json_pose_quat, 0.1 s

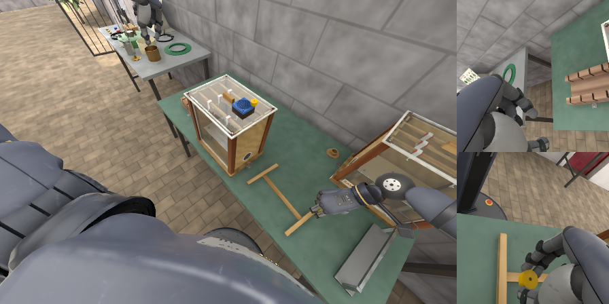R 348 -243 840, 0 0 -100, -44 90 0, 17, tips 15 28 124, 24 59 126, 6 60 125, -10 42 56, -22 41 51. L 549 440 1224, 0 32 -95, -100 0 0, 16, tips 15 -25 124, 16 -68 126, 6 -43 74, -10 -40 66, -21 -39 59. Base. Head 21 56. Camera 116 25 1417, 52 20 -83, 36 -93 0
{"right": {"position": [0.348, -0.243, 0.840], "rotation": [0.002, 0.227, -0.974, 0.001], "gripper": 0.017, "thumb": [0.015, 0.028, 0.124], "index": [0.024, 0.059, 0.126], "middle": [0.006, 0.060, 0.125], "ring": [-0.010, 0.042, 0.056], "little": [-0.022, 0.041, 0.051]}, "left": {"position": [0.549, 0.440, 1.224], "rotation": [0.114, -0.697, 0.699, 0.112], "gripper": 0.016, "thumb": [0.015, -0.025, 0.124], "index": [0.016, -0.068, 0.126], "middle": [0.006, -0.043, 0.074], "ring": [-0.010, -0.040, 0.066], "little": [-0.021, -0.039, 0.059]}, "base": [0.000, 0.000, 0.000], "head": [0.365, 0.985]}

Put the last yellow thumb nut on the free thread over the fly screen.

{"right": {"position": [0.356, -0.197, 0.865], "rotation": [0.002, 0.206, -0.979, 0.001], "gripper": 0.002, "thumb": [0.016, 0.040, 0.121], "index": [0.023, 0.054, 0.124], "middle": [0.006, 0.054, 0.123], "ring": [-0.011, 0.042, 0.056], "little": [-0.021, 0.041, 0.051]}, "left": {"index": [0.015, -0.068, 0.126], "middle": [0.006, -0.043, 0.073], "little": [-0.021, -0.039, 0.060]}, "base": [0.000, 0.000, 0.001], "head": [0.363, 0.984]}
